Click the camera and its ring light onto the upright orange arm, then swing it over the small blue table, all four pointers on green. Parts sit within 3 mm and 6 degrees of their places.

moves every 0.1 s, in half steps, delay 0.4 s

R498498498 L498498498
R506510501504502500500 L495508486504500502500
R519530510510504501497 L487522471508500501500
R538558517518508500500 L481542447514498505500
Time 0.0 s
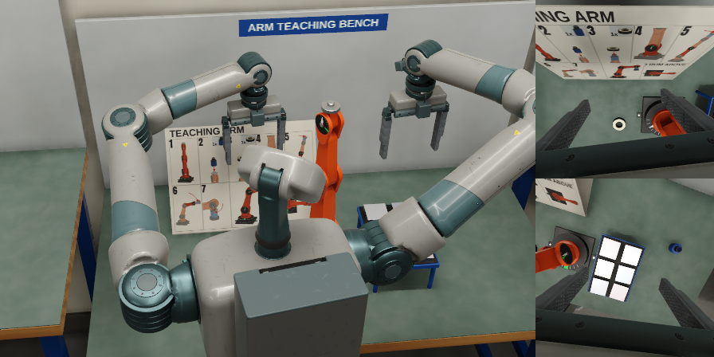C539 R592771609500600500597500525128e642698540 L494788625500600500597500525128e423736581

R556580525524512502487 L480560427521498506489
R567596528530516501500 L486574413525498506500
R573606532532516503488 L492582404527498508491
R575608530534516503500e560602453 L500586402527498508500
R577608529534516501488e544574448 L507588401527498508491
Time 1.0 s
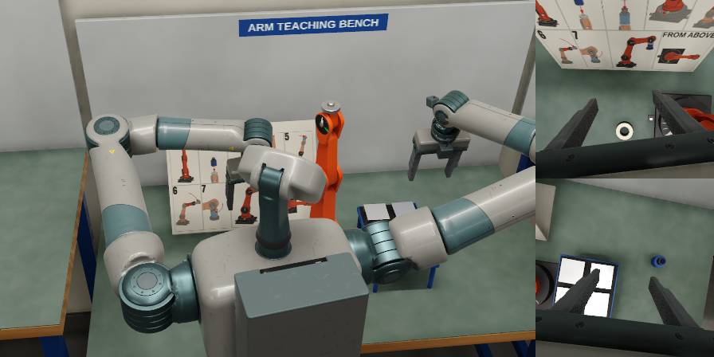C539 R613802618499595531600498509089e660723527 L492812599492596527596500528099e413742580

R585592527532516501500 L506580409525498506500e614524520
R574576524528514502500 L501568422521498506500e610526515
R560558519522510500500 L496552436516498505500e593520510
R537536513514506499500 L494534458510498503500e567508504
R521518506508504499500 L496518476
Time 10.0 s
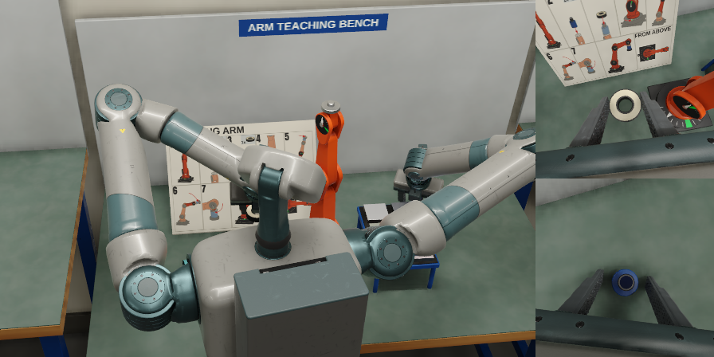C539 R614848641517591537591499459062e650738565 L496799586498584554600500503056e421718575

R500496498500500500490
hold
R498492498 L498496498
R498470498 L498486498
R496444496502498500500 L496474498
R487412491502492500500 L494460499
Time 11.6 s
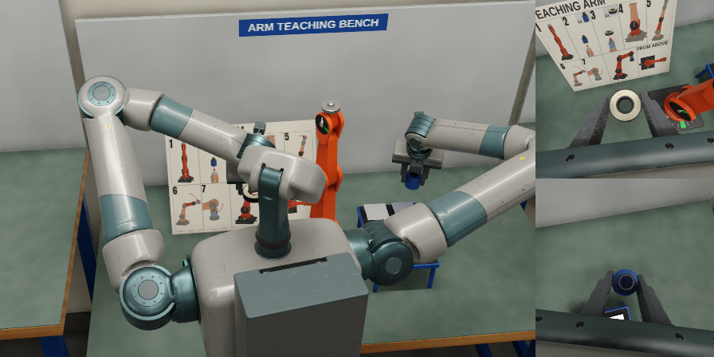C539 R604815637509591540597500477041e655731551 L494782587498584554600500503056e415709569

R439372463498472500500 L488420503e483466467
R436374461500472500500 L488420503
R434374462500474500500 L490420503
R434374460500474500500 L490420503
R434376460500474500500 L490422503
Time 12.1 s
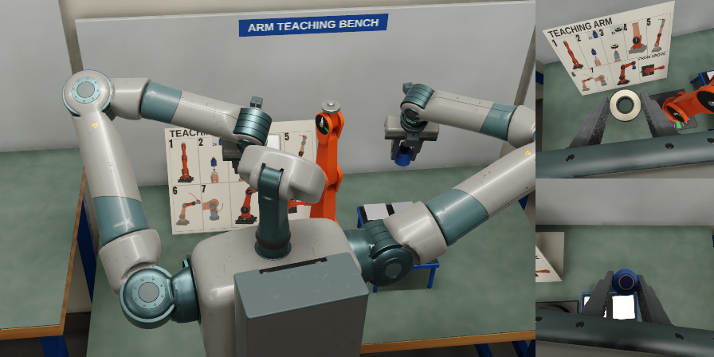C539 R592786629502591541600500497041e652716544 L492765589498584554600500503056e409700561

R432376458500472502500e469444485 L488420503
R432378456500472502500e467446487 L488422503
R430380456498474500500e465444487 L488420503
R430380454500474500500 L490422503
R428382452500474500500 L490422503
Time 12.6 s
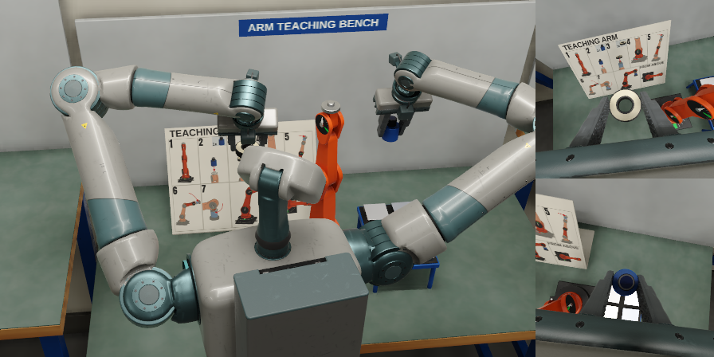C539 R579761622494591540599499516041e646702539 L491749590498584554600500503056e407694555

R427384448500474500500 L490420503
R425388444500474500500 L490420503
R423390442500474502500 L488422503e504474476
R418396437500472502500 L490426501e504474474
R416404433500472502500 L490432501e505468465
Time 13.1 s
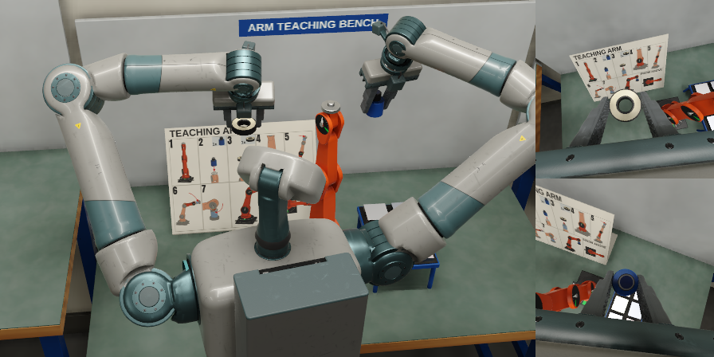C539 R565736613487591539594499534041e638690535 L489732591498584554600500503056e406689550

R415422427500474500500e459468512 L492440501e505464461
R417442425498476500500e465474515 L492450501e505468465
R432472432498482500500e477484512 L494458501
R449494444498486500500 L494468501
R469506465 L496478498
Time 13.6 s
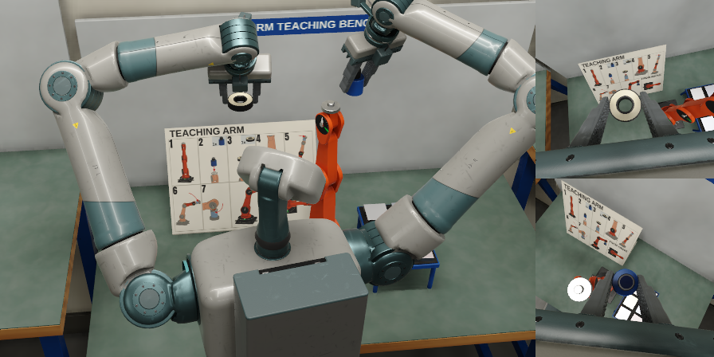C539 R550717602480591536587499550041e630681533 L487719592498584554600500503056e407685546

hold
R493500493500498502500
R498498496
hold
hold
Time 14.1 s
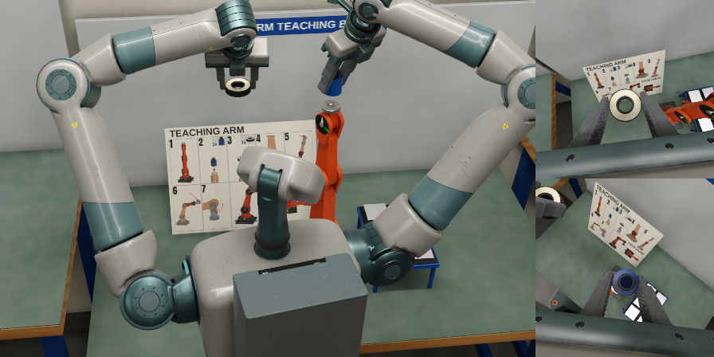C539 R537711590476592532580499560041e625677534 L486710593498584554600500503056e408680541

hold
hold
R498498496 L498498496
hold
hold
R501512494
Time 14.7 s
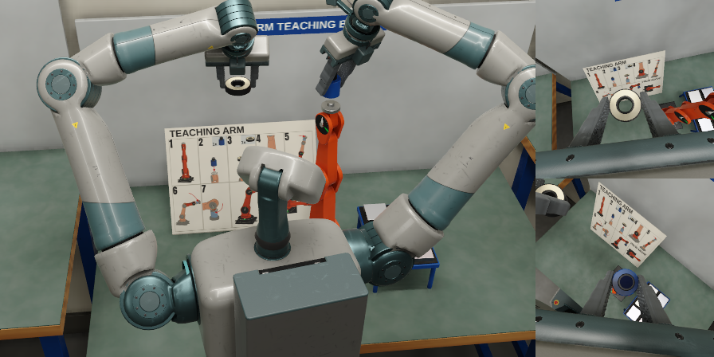C539 R536711589475591532579500561041e625678534 L486710592498584554600500503056e408680541

R503526492
R503532492
R501528494
R500522496
R500520496
R498520498500500498500
R498522498498500498500
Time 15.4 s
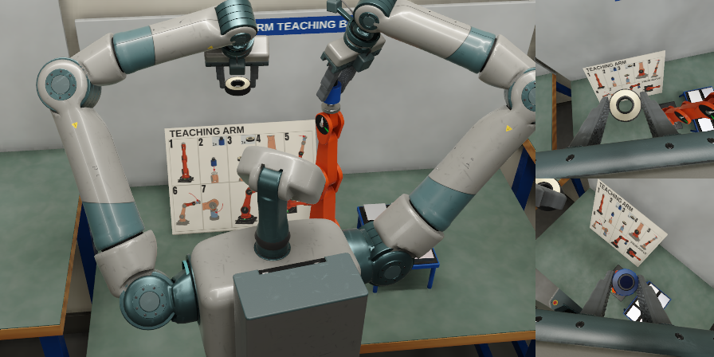C539 R537716589475591532579500561041e627679534 L486710592498584554600500503056e408680541

R496522498
R496528498496500496500
R496532500
R496534500
hold
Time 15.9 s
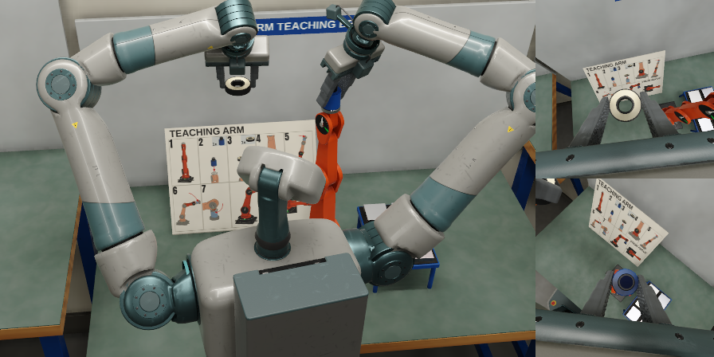C539 R537718589475591533579499561041e628680534 L486710592498584555600500503056e408680541

hold
hold
R496526498
R498516498
R498508496498500498500
R498502496
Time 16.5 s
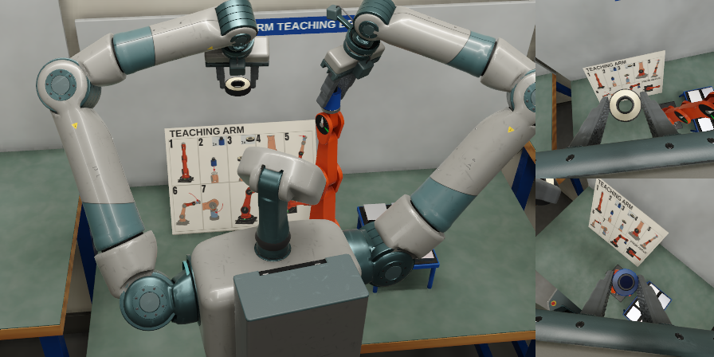C539 R537718589475591533579500561041e628680534 L486710592498584555600500503056e408680541

R497496494500498500500
R497492494
R497490494
hold
R497490494500500500500
hold
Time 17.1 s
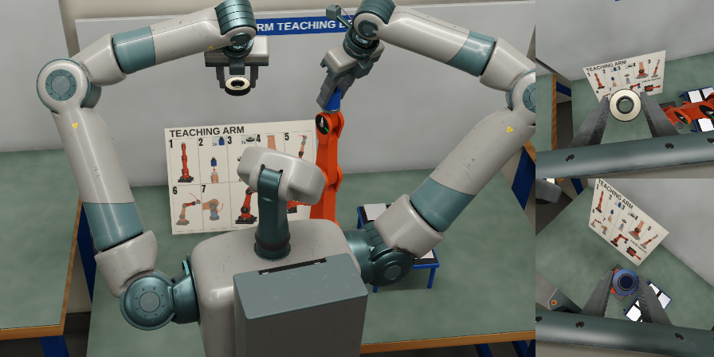C539 R537718589476591532579500561041e628680534 L486710593498584554600500503056e408680541

hold
R497490494500500500536
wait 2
R500502498
R502498498 L502498500500502500500
R505478492 L514484503500508500500
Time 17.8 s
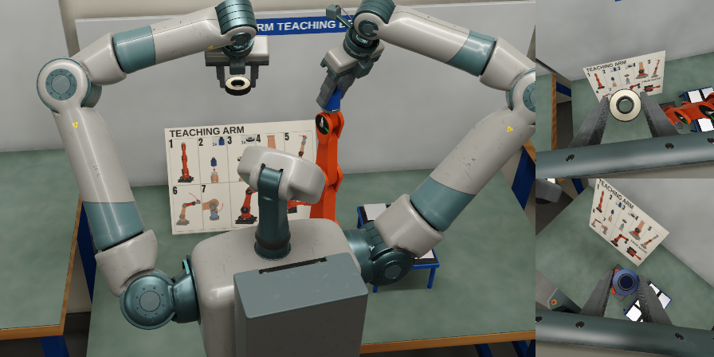C539 R537717589475591532579500561071e627679533 L486710592498584554600500503056e408680540

R512456481502502500500 L532468503500516500500
R531442465504508502500 L566458498500526500500
R554442453508516503500 L598456494502534500500
R586464452510526505500e555538445 L623460487502538500500
R611492460515532507500 L635468486502542500500
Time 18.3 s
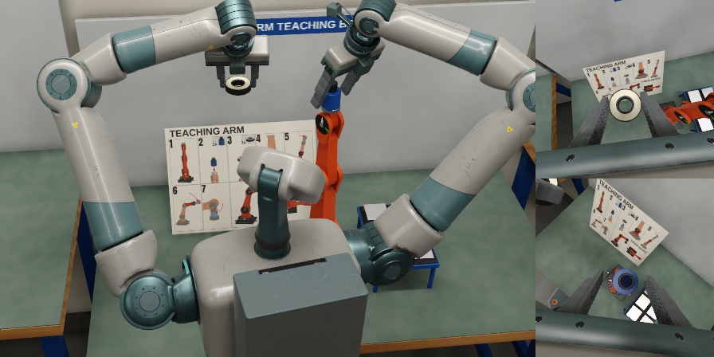C539 R538716588475591532579500561077e628679532 L487709593499584554600500501056e409680541

R628512471517536507500 L641474486502542498500
R633518478517538507500 L642480490502544498500e588500524
R629514485515538507500 L634486488502542498500
R621510487515536507500 L623488487502538498500
R599506489512530505500 L599492489502532498500
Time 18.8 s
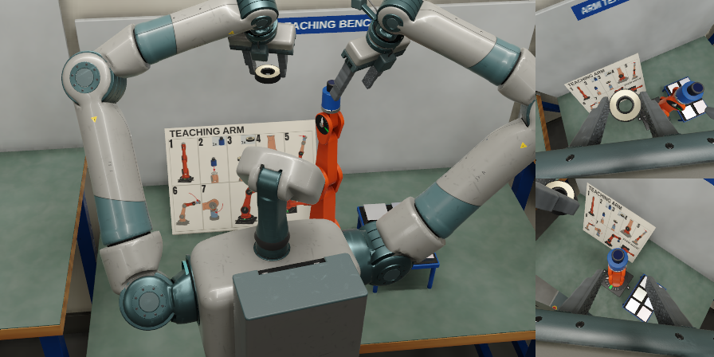C539 R553708580478588542587499549077e639688521 L509701591512584553597501476056e425678546

R576504491508522501500 L576494491500524498500
R544502494504514500500 L544496494
R520500496e511518507
hold
L498498496502502500500
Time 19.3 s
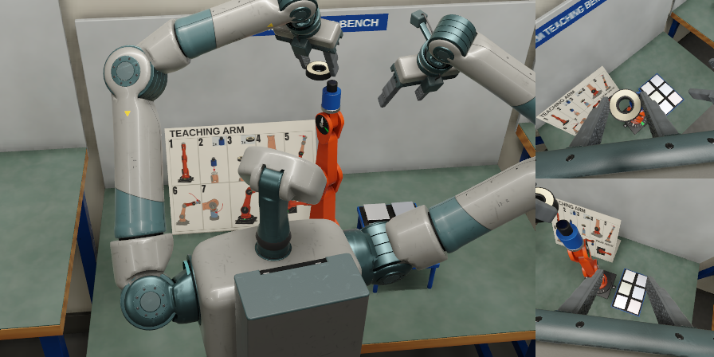C539 R578711577485582556597500526077e653705515 L535699590527584548587500451056e441679549

hold
hold
L498498496500500500500
L498506498
L500520500
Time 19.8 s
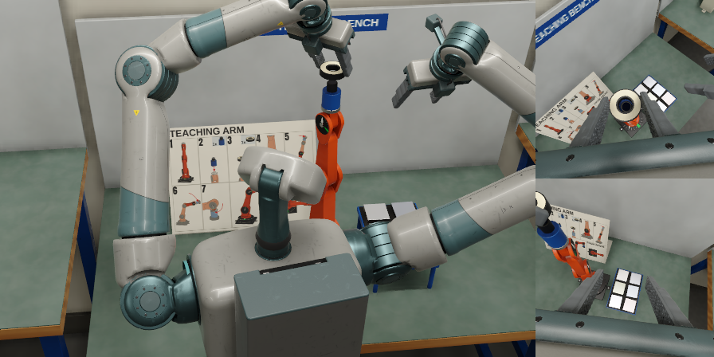C539 R582712577487581557598500522077e654707515 L539698589529584546585500447056e443679550

L500530502
L500530500
L500524498
L500520496
L500518496
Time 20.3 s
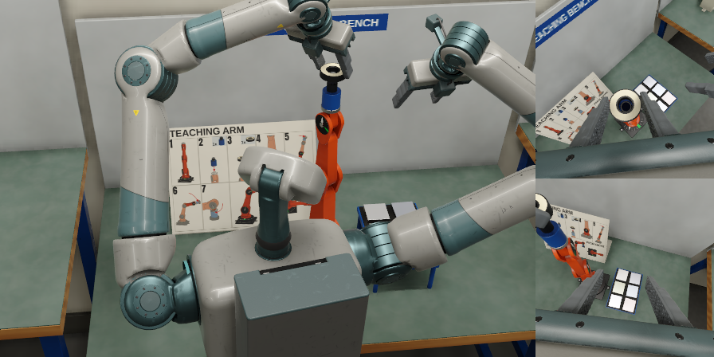C539 R582712577487581557598500522077e654707515 L539701590529584546585500447056e443680551

L498518496
L500522498
L500522498
L500522498
L500522500498500500500
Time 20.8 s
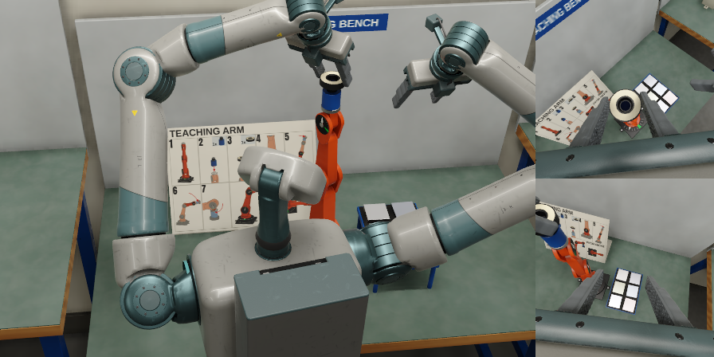C539 R582712577487581557598500522077e654707515 L539706590529584546585500447056e441682553

L500522500
L502528502496500502500
L502534502494500505500
L504536504
hold
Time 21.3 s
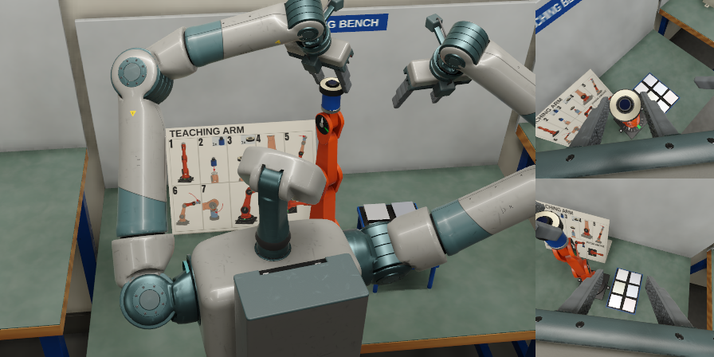C539 R582711577487581557598500522077e654707516 L539709590530583547585499447056e440683554

hold
L502532504
hold
hold
L502522502
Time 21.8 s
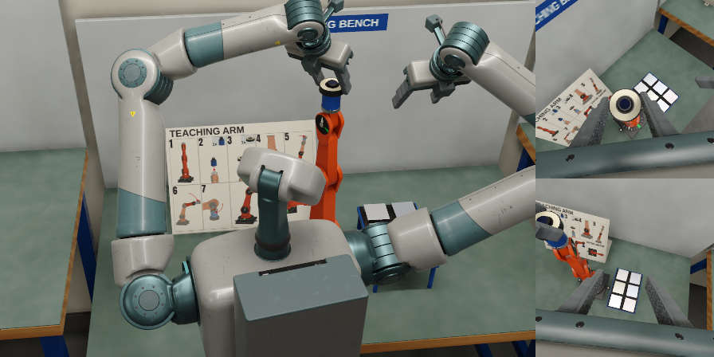C539 R582712577487581557598500522077e654707516 L539710590530584546585499447056e440684555

L500514502498500502500
L500508500500500502500
L500500498
L500494498
L500490498
hold
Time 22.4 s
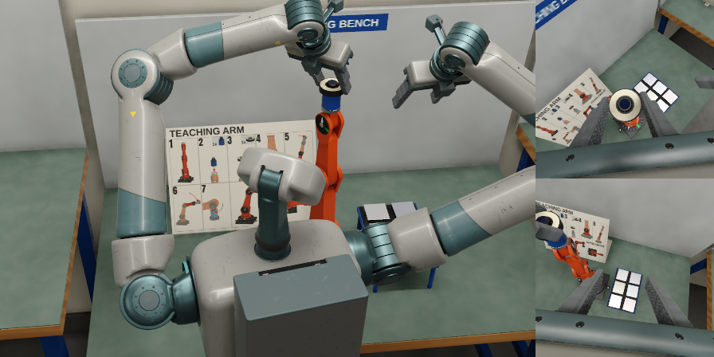C539 R582712577487581557598500522077e654707516 L539710590530584546585499447055e440684555

hold
hold
L500490498504500500521
hold
hold
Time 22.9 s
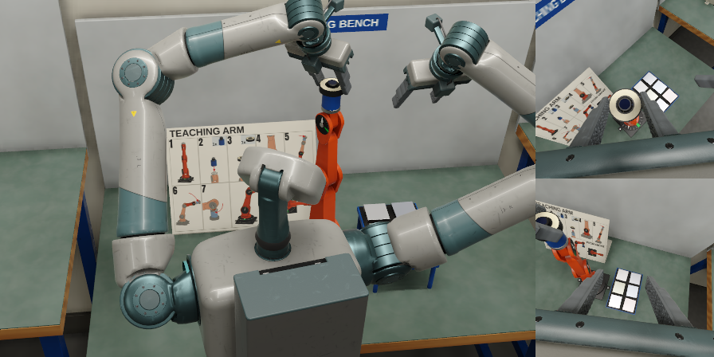C539 R582711577487581557598500522077e654707515 L539710590529584545585499447055e441684555

hold
L495496494
L489478487
L480462474
L451456462e464478473
L420464455
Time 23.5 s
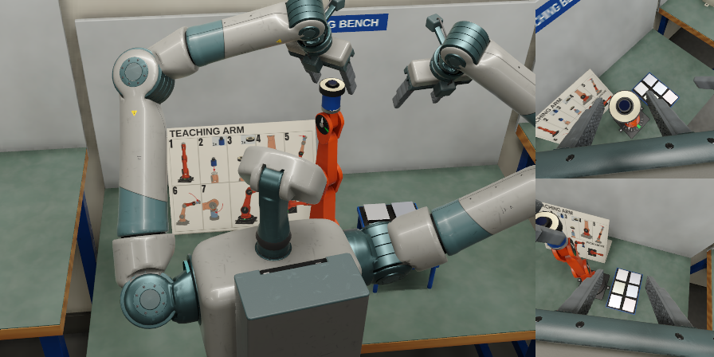C539 R582712577487581557598500522077e654707515 L540709590529584546585500447076e441683554

L390480455
L374492459
L368500459
L370502459
L376500459e391518471
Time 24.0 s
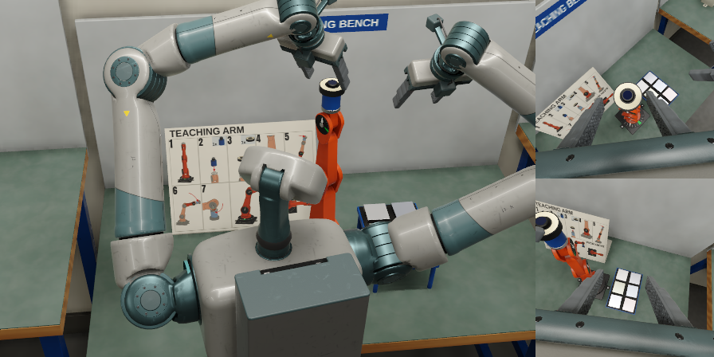C539 R582712577487581557598500522077e654707515 L533703585529584546585500447076e435680550

L386498462e403518466
L405496466
L429494474
L458494482
L479496492
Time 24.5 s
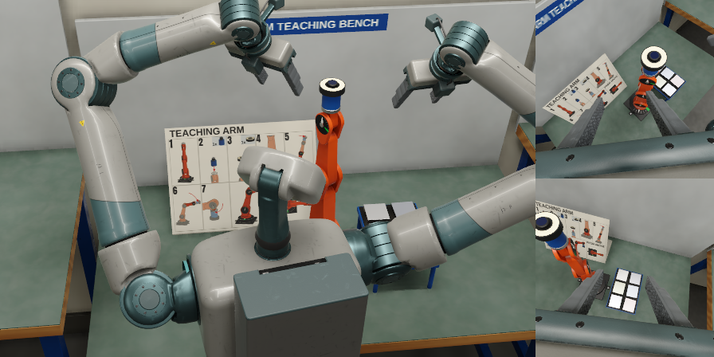C539 R582712577487581557598500522077e654707516 L505702577530583547585500447076e407684545

hold
hold
hold
hold
B499502500
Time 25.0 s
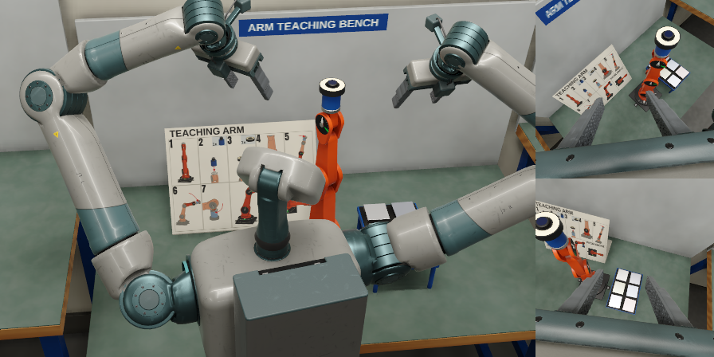C539 R582712577487581557598500522077e654707516 L493702573530584546585500447076e399686542

B495507500
B490516500
B485524501
B481532501
L493498493 B476539501
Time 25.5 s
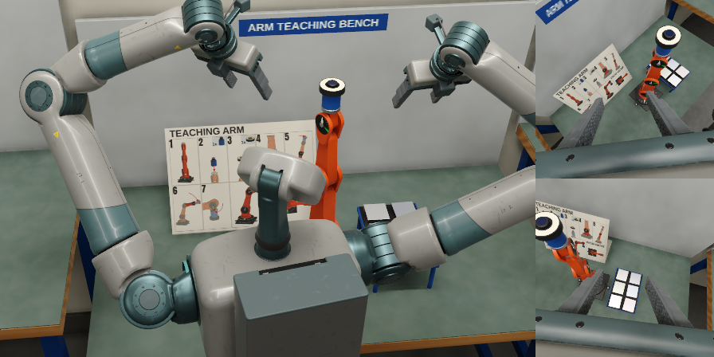C539 R582712577487581557598500522077e653707514 L493702573529584546585500447076e398686541

B472546501
B469550502
B467554502
B465557502
B464559502
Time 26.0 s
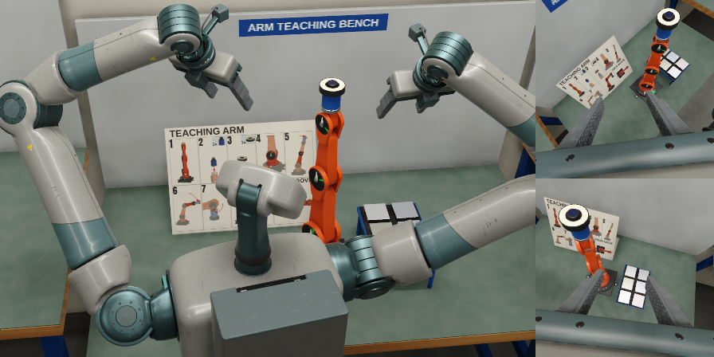C539 R568712563487581557598500522077e638707500 L479702559529584546585500447076e383686525

B463560502
B464560502
B465558502
B467554502
B469549501
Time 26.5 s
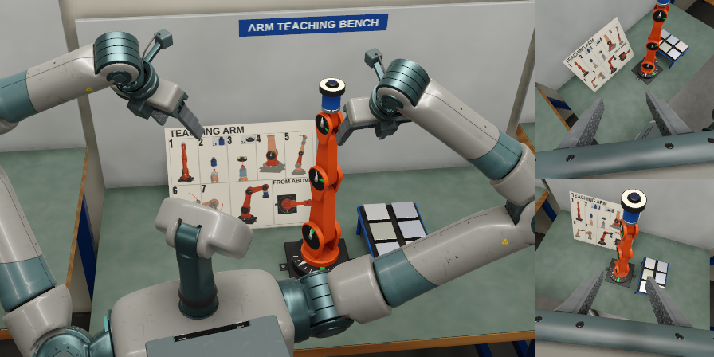C539 R543712539487581557597500523077e613707475 L455702533529584547585500448076e358686498

B473544501
B477539501
B481532501
B485524501
B490515501
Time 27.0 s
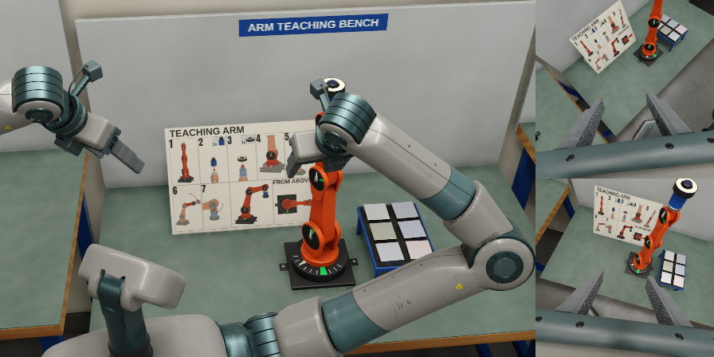C539 R519711514487581557597500523077e590707452 L430702508529584547585500448076e335686474

B496507500
hold
hold
hold
hold
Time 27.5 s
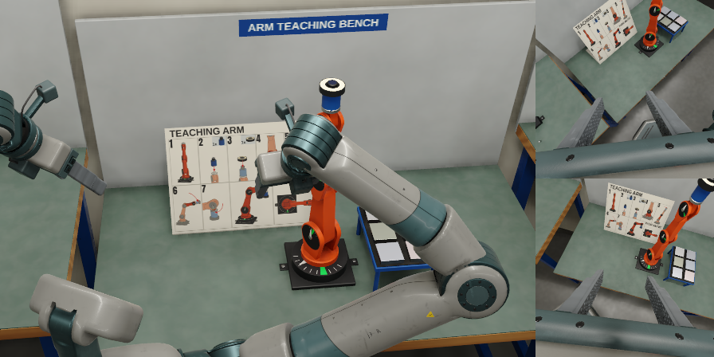C539 R508711503487581557597499524077e581707443 L419701496529583547586500448076e326686464

hold
hold
hold
hold
hold
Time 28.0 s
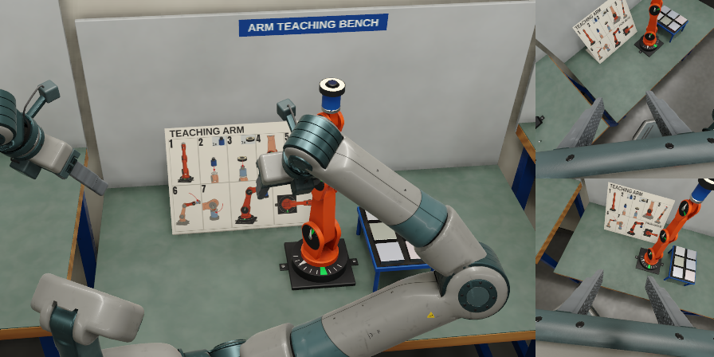C539 R508712503486581557597500524077e581707443 L420702497528584547586500448076e326686464

hold
R503500514506506497500
R509502535514514497500
R515506563522522494500
R521508580527528492500
